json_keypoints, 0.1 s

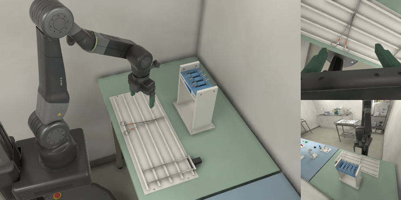R 445 97 193, 1 2 -100, 55 -84 -1, 99. Base. Camera 242 -815 1142, 18 68 -72, 96 -26 -1
{"arm": {"points": [443.6, 95.4, 312.6, 411.9, 147.2, 193.2, 477.4, 47.7, 192.1]}, "base": [0.0, 0.0, 0.000]}

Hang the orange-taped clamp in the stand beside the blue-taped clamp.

{"arm": {"points": [415.5, 98.7, 288.2, 391.6, 154.3, 168.8, 440.7, 45.8, 167.8]}, "base": [0.0, -0.1, 0.000]}
